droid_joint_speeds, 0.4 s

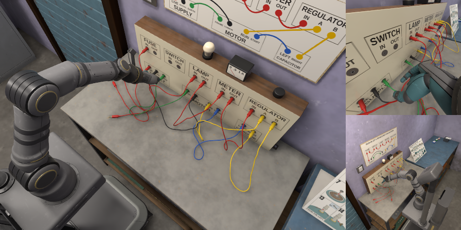R joints -1 23 6 106 127 -21 -42, 593 27 956, 51 44 -74, 34 -89 -30, 15, tips 13 20 104, 13 59 105, 6 36 62. Torso joints 543. Base. Camera 144 -451 1739, 39 32 -86, 62 -78 0

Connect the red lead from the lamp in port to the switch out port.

[-0.61, -0.13, -0.75, 0.36, -0.56, 0.59, 0.37, 0.81, 0.000, 0.000, 0.000, 0.000, 0.000, 0.000, 0.000, 0.000, 0.000, 0.001, 0.000, 0.000, 0.000]
